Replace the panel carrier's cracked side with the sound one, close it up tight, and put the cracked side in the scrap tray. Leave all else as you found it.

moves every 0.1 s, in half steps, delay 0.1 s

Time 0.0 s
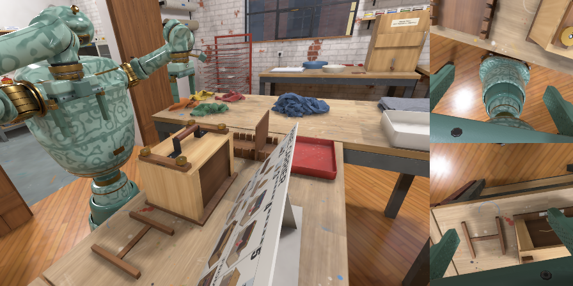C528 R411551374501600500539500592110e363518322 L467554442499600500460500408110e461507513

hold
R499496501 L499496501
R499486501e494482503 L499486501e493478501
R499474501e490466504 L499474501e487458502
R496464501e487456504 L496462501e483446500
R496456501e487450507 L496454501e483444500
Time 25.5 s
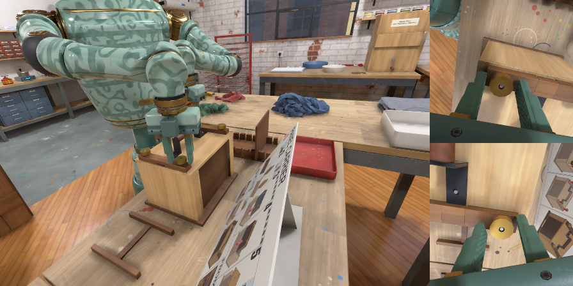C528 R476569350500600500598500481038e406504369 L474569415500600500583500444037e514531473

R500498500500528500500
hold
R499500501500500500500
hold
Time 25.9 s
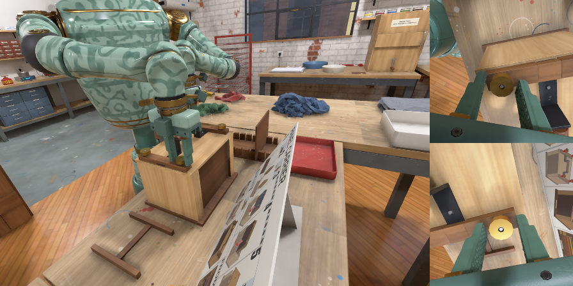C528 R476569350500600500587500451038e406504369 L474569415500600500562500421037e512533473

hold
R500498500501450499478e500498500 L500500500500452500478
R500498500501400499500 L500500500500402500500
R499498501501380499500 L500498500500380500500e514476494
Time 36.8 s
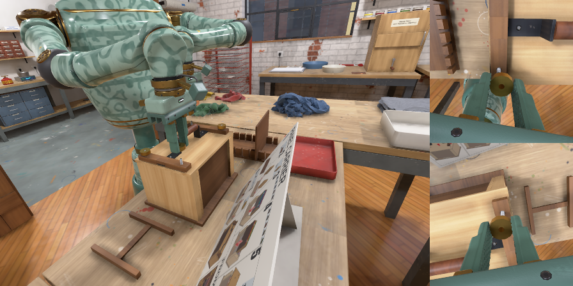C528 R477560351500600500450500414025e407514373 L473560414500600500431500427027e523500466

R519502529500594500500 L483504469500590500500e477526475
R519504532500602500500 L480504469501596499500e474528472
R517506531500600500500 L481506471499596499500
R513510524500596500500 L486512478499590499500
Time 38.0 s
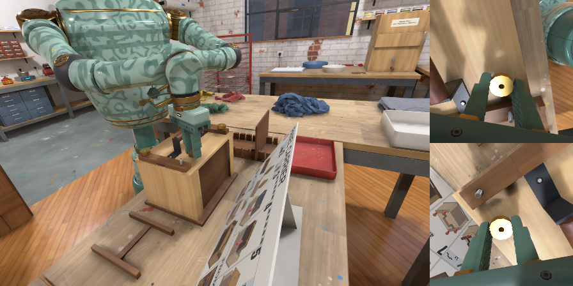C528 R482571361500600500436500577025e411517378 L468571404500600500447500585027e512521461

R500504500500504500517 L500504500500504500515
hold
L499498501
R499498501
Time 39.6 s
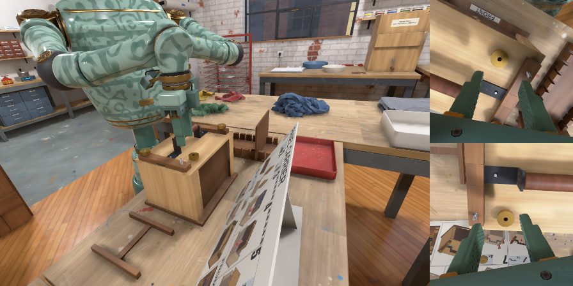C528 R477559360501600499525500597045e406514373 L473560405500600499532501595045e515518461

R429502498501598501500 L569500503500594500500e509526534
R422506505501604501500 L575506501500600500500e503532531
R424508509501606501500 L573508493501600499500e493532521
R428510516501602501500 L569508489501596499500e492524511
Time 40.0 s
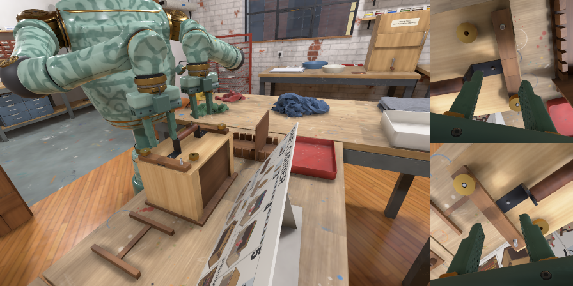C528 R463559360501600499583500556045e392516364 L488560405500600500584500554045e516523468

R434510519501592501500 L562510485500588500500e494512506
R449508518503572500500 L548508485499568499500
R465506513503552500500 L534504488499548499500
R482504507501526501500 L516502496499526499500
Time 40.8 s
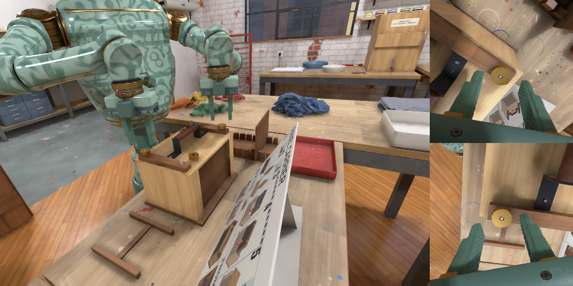C528 R449562364500600500600500492045e376514358 L501562401500600500600500491045e514527469

hold
R500502500 L500502500
R500514500 L499514499
R500530500 L497528500
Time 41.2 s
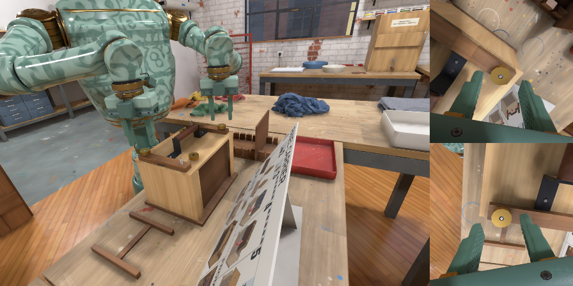C528 R449562364500600500600500492045e377514358 L501563401500600500600500492045e514528469

R500534500 L497532500
R499530501 L499530501501500499500
R499516501 L500518500
R500506500499492499471 L499506501500492500471
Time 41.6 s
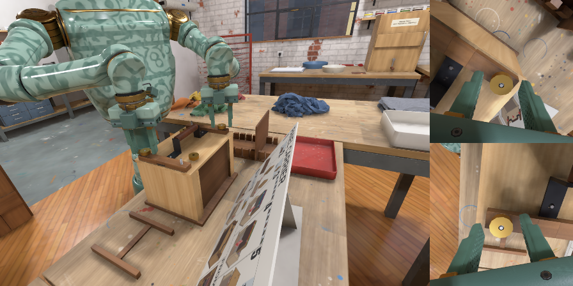C528 R449569364500600500600500492045e376517360 L501569401500600500600500492045e511532470

R500500500499450499500 L500500500500452500500e503498500
R500498503500406500500 L500498500499410499500
R500498503500382500500 L500498500499386499500
R499498501501378499500 L500498500499382499500e513484501
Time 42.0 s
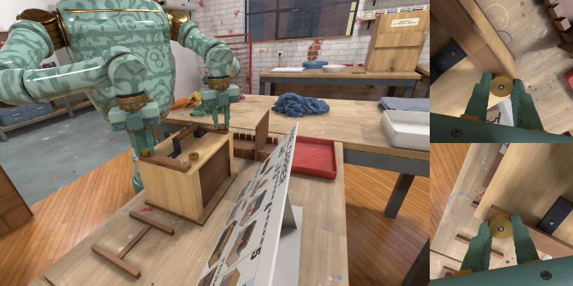C528 R450569363500600499593500536025e376519361 L501570401500600500594500534025e512531470

R499498501500376500500 L500498500499382499500
R499498501500378500500e503520511 L500498500499384499500
R497498500500378500500 L500498500499384499500
R497498500500378500500 L500498500499382499500
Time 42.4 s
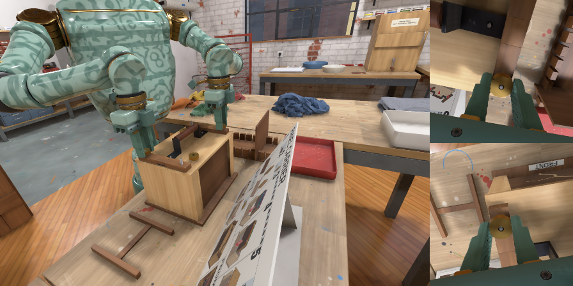C528 R450569364501600500530500595025e377523362 L501570401500600500535500594025e515527470

R497498500500380500500e503518511 L500498500499382499500e510486501
R497498497500378500500 L500498500499382499500
R497498497500376500500 L500498500499382499500
R497498497499376501500e504518513 L500496500499382499500
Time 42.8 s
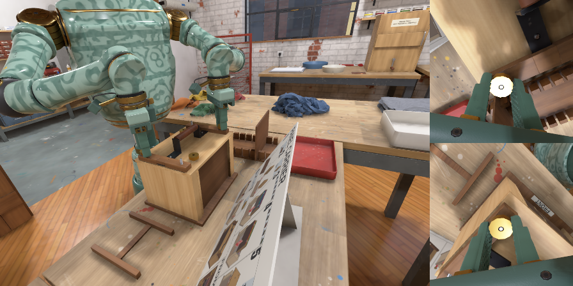C528 R450569364501600501445500583025e377527365 L501570401500600501452500588025e517524470

R499498496497378500500 L500496500499384499500
R499496496499378499500 L500496500499382499500e507488501
R500496494499380499500e506520514 L500496500499384499500
R500496494499380499500 L500496500499384499500
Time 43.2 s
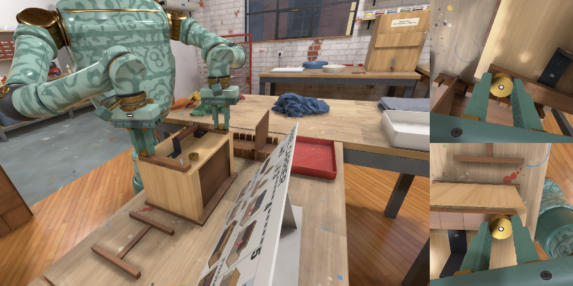C528 R449569364500600501400500509025e378531367 L501570401500600500402500521025e519520470

R500496494499378499500 L500496500499382499500
R500496494499378499500e501504504 L500496500499382499500
R503496494499378499500 L500496500500382500500
R503496494499378499500e499498499 L500496500500382500500
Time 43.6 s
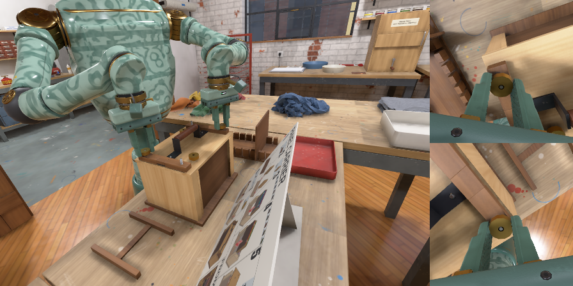C528 R449569364499600500430500429025e379533369 L501570401500600500420500440025e521517470

R503496494500376497500 L500496500500382500500
R503496497500386497500e499496496 L500496500499392499500
R503496497500426497500 L500496500499430499500
R503496497499480499513 L500496500500480500513
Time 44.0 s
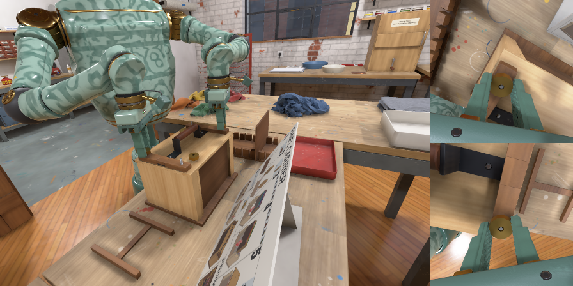C528 R449569364500600500505500400025e379533369 L501570401500600501486501401025e522513469

R503498497499544499500 L500496500500542500500
R501500501501592499500 L500498500500592500500e494520503
R499498501501614499500 L499500501500614500500
R499498501500618500500 L499500501500618500500
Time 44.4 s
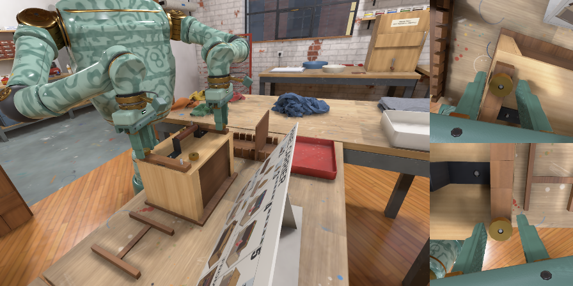C528 R450569364500600500467500406038e378532368 L501569401500600500450500414038e522514470

R500498500500616500500e497482489 L500500500500616500500
R500500500500618500500 L500500500500616500500
R499498501500618500500 L499500501501616499500
R499498501500618500500 L499500501501618499500e490520499
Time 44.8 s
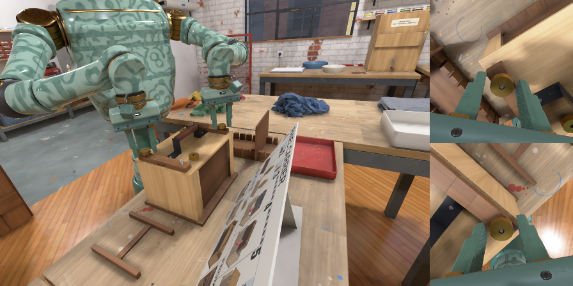C528 R450569363500600500407500463038e377527365 L501569401500600500402500480038e520517470

R499498501500618500500 L499500501500618500500
R499500501500618500500e499486493 L499500501500616500500
R500498500500618500500 L500500500501618499500
R500500503500616500500 L500500500501616499500
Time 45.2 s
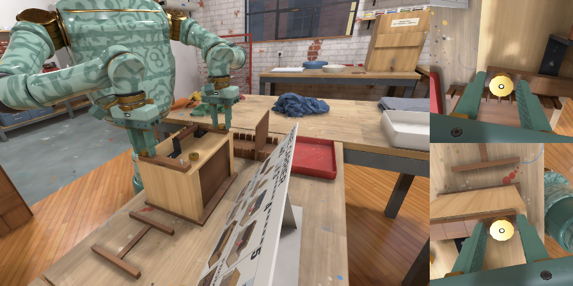C528 R449569364500600500412501547038e376523362 L501569401500600500421500561038e519521470

R500500500500618500500 L499500501500616500500e489522500
R499500501501618501500 L499498501500618500500
R499498501501618501500e499486493 L499500501500618500500
R499498501500618500500 L500498500500616500500
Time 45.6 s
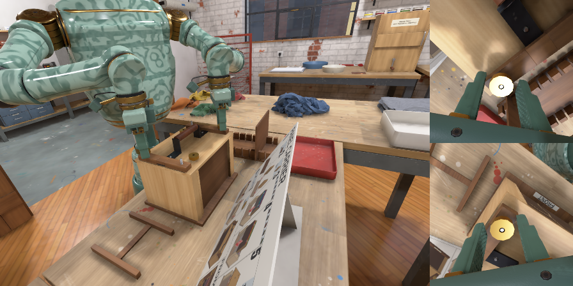C528 R450569364500600500478500597038e376519361 L501569401500600500495500600038e516525470

R500498500500618500500 L499500501500616500500
R500498500500616500500 L499500501500616500500e486520500
R500498500500618500500 L499500501500618500500
R499500501500618500500e499488496 L500500500500616500500
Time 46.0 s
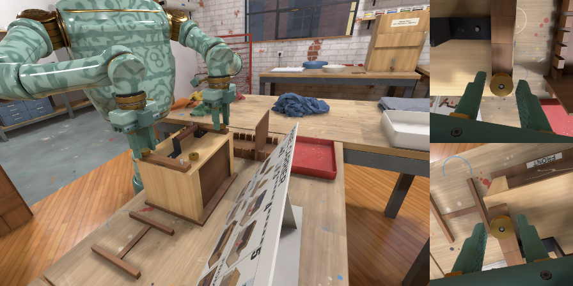C528 R450569363500600500559500581038e376516359 L500569401500600500572500570038e514528470

R499498501500618500500 L500498500500618500500
R499500501500616500500 L499500501500616500500e483520497
R500498500500618500500 L499500501500618500500
R499500501500608500500 L499500501500608500500
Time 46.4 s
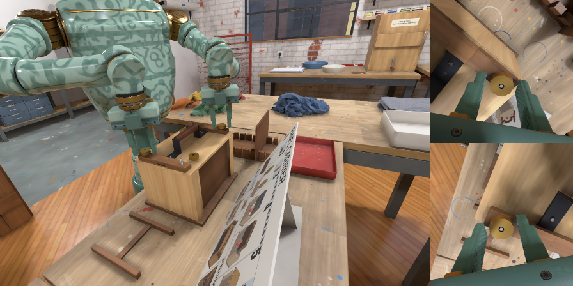C528 R450569363500600500600500507038e376512358 L501569401500600500600500491038e511532470

R499498501500570500500 L500498500500568500500
R499498501500526500500 L499500501500526500500
hold
hold
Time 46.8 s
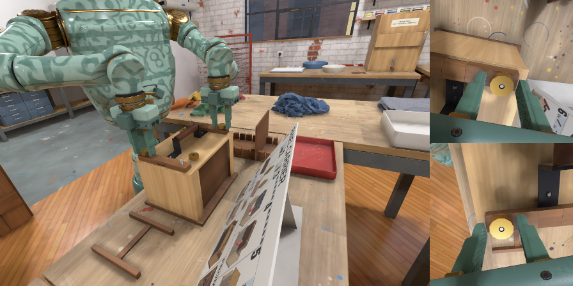C528 R449569363500600500594500466038e376510357 L500569401500600500587500451038e509534469

hold
hold
R501500501500450500478 L501498501499450499478e503498500
R501500501500402500500 L503498500499402499500
R500500503501380499500e500524508 L503498500500382500500
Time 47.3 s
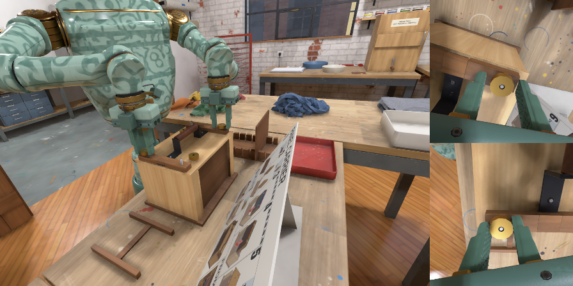C528 R450569363500600500599500489027e376510357 L501569401500600500596500473038e510534470

R500500503501378499500 L500500500500380500500
R499500501500378500500 L499498501499382499500
R499500501500378500500 L500498503499382499500e514486503
R499500501501378499500 L500498503500382500500
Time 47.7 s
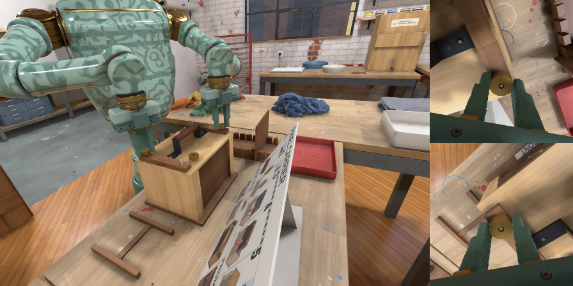C528 R450569364500600500571500570027e376514359 L501569401500600500583500556026e513530470

R499500501501378499500 L500498503500382500500
R499500501501378499500e499524510 L500498500500382500500e510484501
R499500499500378500500 L500498500500382500500
R499500499501380499500 L500498500499382499500
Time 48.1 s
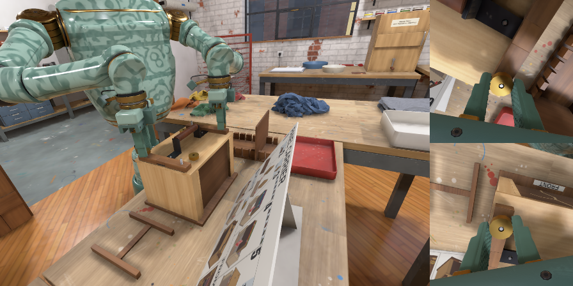C528 R450569364500600500490500600027e377518360 L501569401500600500511500599026e515526470

R499500499501378499500 L500498500499382499500
R499500499500378500500e502520510 L500498500499382499500e510486501
R499500499500380500500 L500498500499382499500
R499500499500378500500 L500498500497380500500
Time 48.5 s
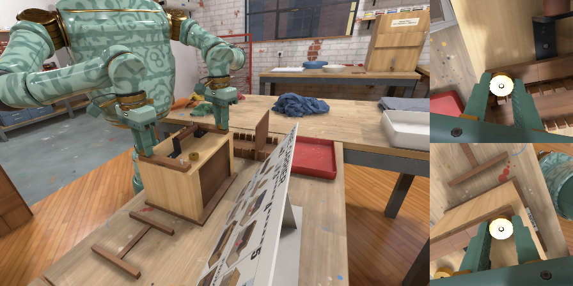C528 R450569364500600500417500555027e377522362 L501569401500600500431500573026e518523470

R500500497500380500500 L501498499499382499500
R500500497500378500500e503522514 L501498499499382499500e507486499
R500498497500378500500 L501498499499382499500
R500498497500378500500 L501498499499382499500
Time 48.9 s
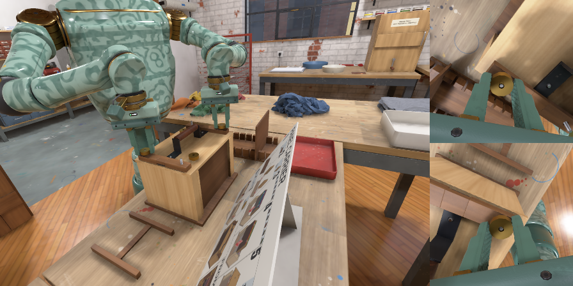C528 R449569364500600500405500470027e377526364 L501569401500600500400500495026e520519470

R501498499500378497500 L501498499500382500500
R503498497501380499500e504522516 L501498499500382500500
R503498497501378499500 L503496497499380499500
R503498497500378497500 L503496497499382499500e506486500
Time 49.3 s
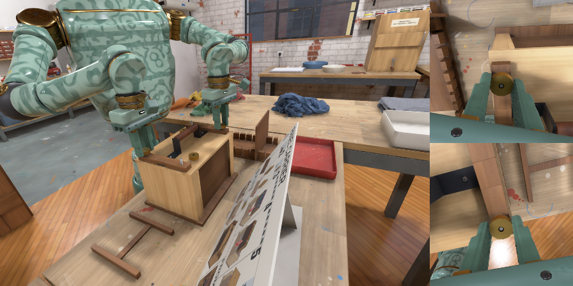C528 R449569364499600500463500407027e378530367 L500569401500600501439500420026e521515470

R503498497500386497500 L503496497499390499500
R503498497501428499500 L503496497499430499500
R501498499500482500511 L504496499499482499512
R501498499500546500500e499496499 L503496500499544499500
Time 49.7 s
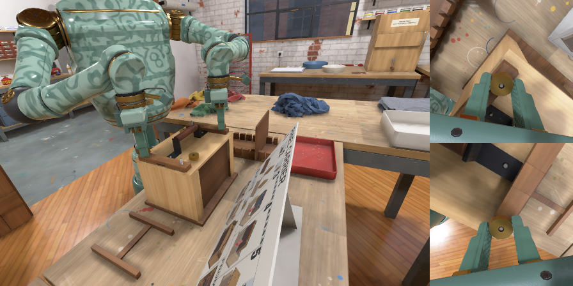C528 R449569364500600500527500404027e379533369 L500569401500600501498501400026e522512469

R503498500501594499500 L503498500499592499500
R501500501500616500500 L499500501500614500500
R499500501500622500500 L497500500500616500500e493522501
R499500501500622500500 L499500501501618499500
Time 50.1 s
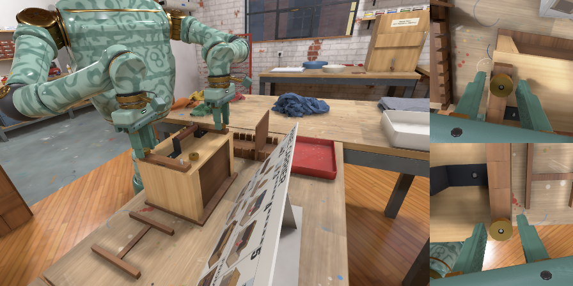C528 R450569364500600500462500408038e379531367 L501569401500600500438500422038e522514470

R499500501500622500500e496486490 L499500501501618499500
R499498501500622500500 L499500501501618499500
R499498501500620500500 L500500500500616500500e490520499
R499498501500622500500 L499500501501618501500
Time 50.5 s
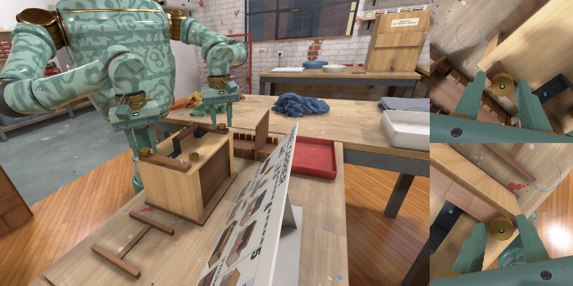C528 R450569364500600500404500472038e377527365 L501569401500600500400500496038e520518470

R500498500500622500500 L500498500501618499500
R500500500500622500500e500484492 L500500500501618499500
R499500501501620501500 L499500501500618500500
R499498501501620501500 L499500501500616500500e487522502
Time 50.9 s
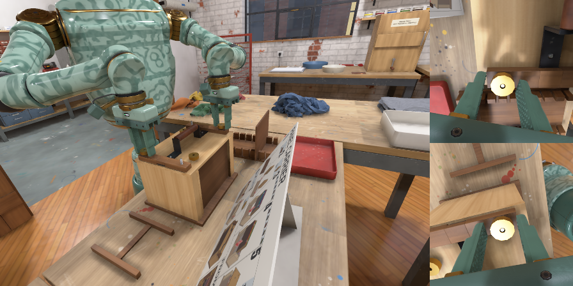C528 R450569364500600500418500557038e377523362 L501569401500600500432500573038e518521470

R499498501500622500500 L499498501500618500500
R499500501500622500500 L499500501501618499500
R499500501500620500500e501486493 L500500500500616497500
R500498500501622501500 L500500500500618500500e486522500
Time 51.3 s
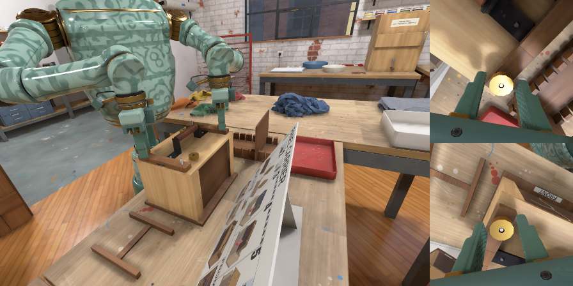C528 R449569364500600500493500600038e376518360 L501569401500600500512500599038e516525470

R500498503501622501500 L499500501500618500500
R500498500500622500500 L499498501500618500500
R499500501500622500500 L499498501500618500500e487518499
R500498500500622500500 L499500501500618500500
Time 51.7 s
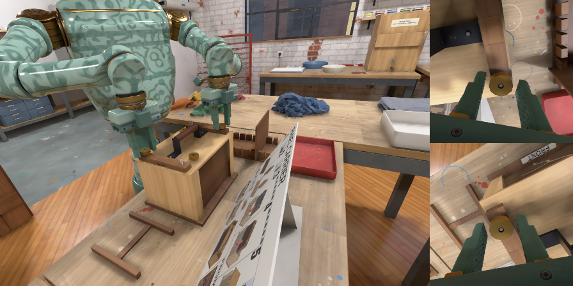C528 R450569364500600500573500569038e376515359 L501569401500600500583500556038e514529470

R499498501500622500500e501486496 L499502501500618500500
R499498501500620500500 L500498500500618500500
R499500501501614501500 L499500501500610500500e482518496
R500500500501574501500 L499500501500570500500
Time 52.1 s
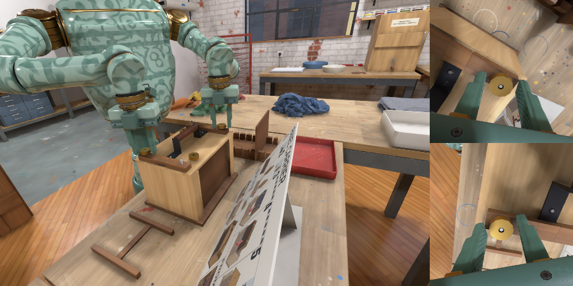C528 R450569364500600500599500487038e376511358 L501569401500600500596500473038e511532470

L500500500500526500500
hold
hold
R499498501499450499478 L499498501500452497478
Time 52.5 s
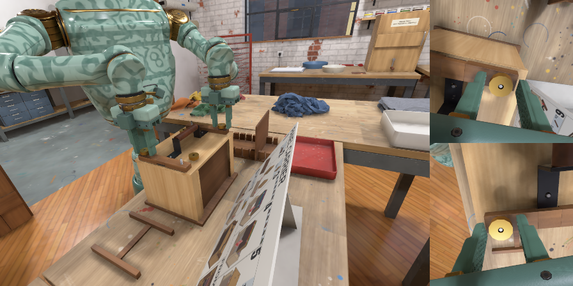C528 R450569364500600501594500466038e377510357 L501569401500600500589500454038e509534470

R497498500499402499500 L499498501500404497500
R499498499499380499500 L500500500500384500500e516484501
R499498499500378500500 L500500500499382501500
R499498499500378500500e499522507 L500500500499382501500
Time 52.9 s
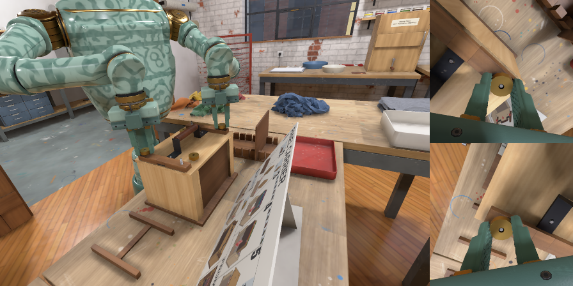C528 R450569364500600500594500533025e376512358 L501569401500600500598499518025e511531470

R500498500500380500500 L500498500499382499500
R500498500500378500500 L500498500499382499500e511486503
R500498500500376500500 L500498500499382499500
R499498499500378500500 L500498500499382499500
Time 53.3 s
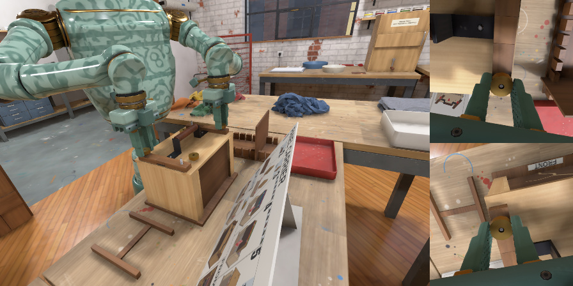C528 R450569364500600500534500594025e376516359 L501569401501600500551500586025e514528470

R499498499501380499500 L500498500497382500500
R499498499501378499500e499522510 L500498500497382500500e510486501
R499498499500378500500 L500498500499382499500
R499498499500378500500 L500498500499382499500
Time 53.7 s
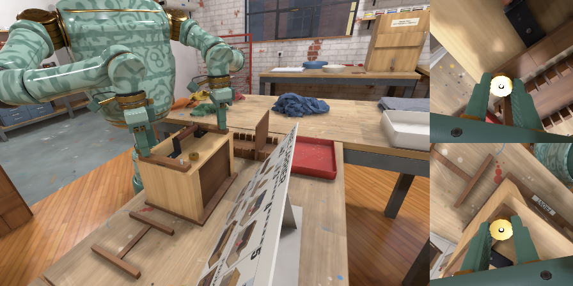C528 R450569364500600500448500586025e376520361 L501569401500600500468500595025e517524470

R500498500500378500500 L500498500499382499500
R499498499500380500500e503522511 L501498499499384499500e507488501
R499498499500380500500 L501498499497384500500
R499498499500378500500 L501498499497382500500
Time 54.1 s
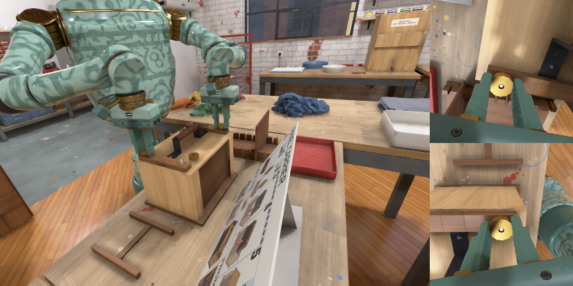C528 R449569364500600500401500514025e377524363 L501569401500600501407500537025e519521470

R499498499500378500500 L501498499499382499500
R499496499500378500500e504520513 L501498499499382499500
R499496499500380500500 L501498499499384499500
R499496499500378500500 L501498499499382499500
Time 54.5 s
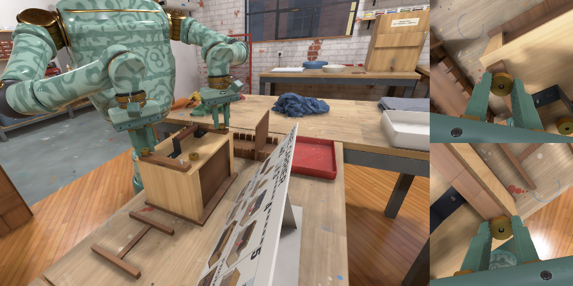C528 R449569364500600500427500432025e377528365 L501569401500600500412500453025e521517470

R499496499500378500500 L501498499499382499500e506486500
R499496499500378500500 L501496499499382499500
R500496497500388500500e509518517 L501496499499390499500
R500496497500428500500 L501496499499430499500
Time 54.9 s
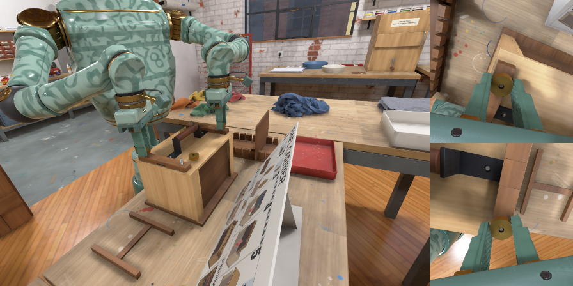C528 R449569364500600500506500400025e378532368 L501569401500600501477501403025e522513469

R500496497500480500513 L501496499499482499513
R499496499500544500500 L501498499499544499500
R499498501500594500500 L500498500499594499500
R500500503500618500500e497482486 L499500501501618499500e493524504
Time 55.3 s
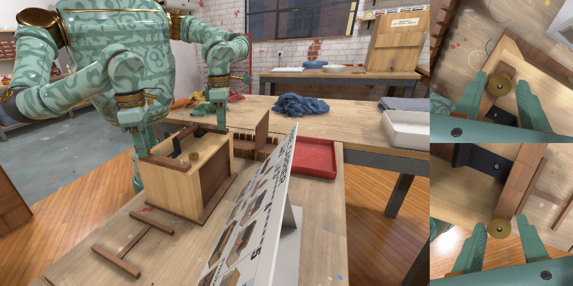C528 R449568363500600500505500400038e379532369 L501569401500600500475500403038e522512469

R499500501500622500500 L499498501501620499500
R499500501500620500500 L499500501500620500500
R500498500500622500500e496482487 L500500500500622500500
R499498501500622500500 L499500501501620499500
